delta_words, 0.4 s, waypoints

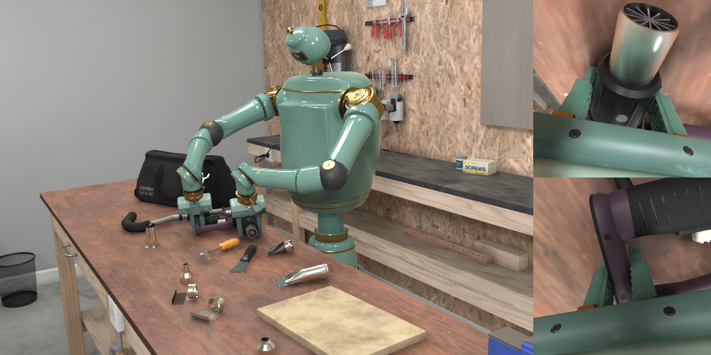R -266 596 2001, 4 98 20, 99 -6 11, 18. L -88 593 1942, 0 95 31, -99 5 -15, 53. Base. Camera 613, -1 21 98, 100 5 0

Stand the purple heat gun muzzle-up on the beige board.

R right 2 down 1 near 5 ccw 3 close 18 L left 1 tipaway 0 close 10 B500500500
